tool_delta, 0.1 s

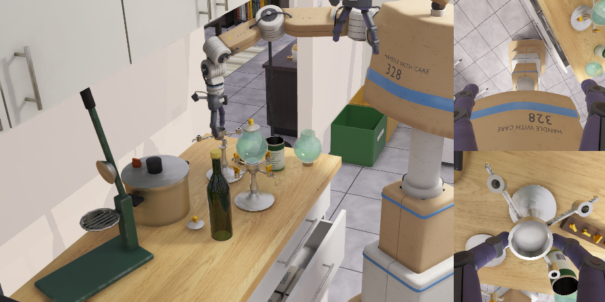R -83 890 1882, 1 100 0, 28 0 96, 46, tips 0 -30 145, 0 32 146. L 309 476 1497, 0 100 0, -53 0 85, 126, tips 0 75 146, 0 -74 147. Base. Camera 1082, -3 46 89, 100 6 0

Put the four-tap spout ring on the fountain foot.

R500499499500501500485t500534486i500452476 L499500500 B500500500
